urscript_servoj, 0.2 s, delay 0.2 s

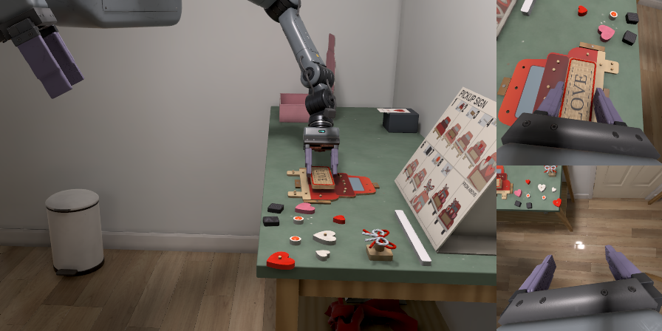R joints 44 111 -45 133 -54 16 -99, 353 -401 361, 32 30 -90, 70 -71 1, 94. L joints 26 76 -76 99 -16 9 -138, 373 341 39, 34 -54 -77, -85 -53 0, 57. Torso joints 688. Camera 953 -817 456, -55 78 -30, 82 58 0
servoj([0.7703, 1.9313, -0.7869, 2.3245, -0.9474, 0.2810, -1.7287]) # right
rq_move(0) # right
servoj([0.4476, 1.3204, -1.3190, 1.7349, -0.2727, 0.1607, -2.4054]) # left
rq_move(100) # left
set_torso([0.688])

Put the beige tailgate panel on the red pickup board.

servoj([0.4398, 1.3085, -1.3217, 1.7152, -0.2582, 0.1731, -2.4137]) # left
rq_move(130) # left
